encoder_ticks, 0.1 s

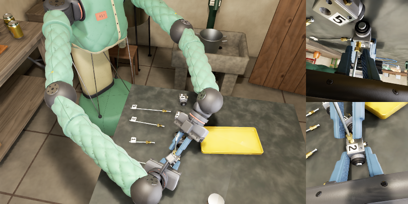R joints 79 36 -68 38 129 -103 84, 989 -408 26, -21 81 -54, 97 24 0, 32. L joints 84 -11 -74 35 111 -64 -57, 977 -377 60, -5 -75 -66, 100 -6 0, 20. Torso joints 507. Camera 1231 -762 786, -47 50 -73, 73 69 0
2947,2461,1278,2483,3510,875,3001,32,3007,1927,1209,2451,3315,1317,1400,20,507

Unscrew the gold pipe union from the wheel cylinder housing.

2946,2462,1277,2486,3508,878,3001,1,3008,1927,1208,2452,3313,1317,1401,1,507
